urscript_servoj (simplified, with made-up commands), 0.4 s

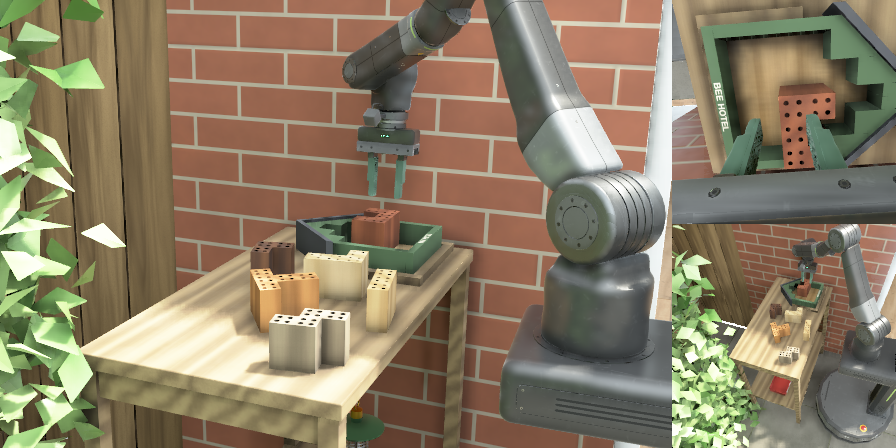R joints 36 43 72 5 67 53, 476 -363 139, 1 9 -100, 100 -3 1, 40. Torso joints 461. Base. Camera 30 1202 525, 32 -91 -27, -94 -33 1
servoj([0.6311, 0.7544, 1.2650, 0.0836, 1.1685, 0.9322])
rq_move(162)
set_torso([0.461])
set_base([0.000, 0.000, 0.0000])

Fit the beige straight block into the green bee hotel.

servoj([0.6057, 0.6622, 1.3703, 0.3068, 1.3409, 0.8352])
rq_move(134)
set_base([0.000, 0.000, -0.0001])
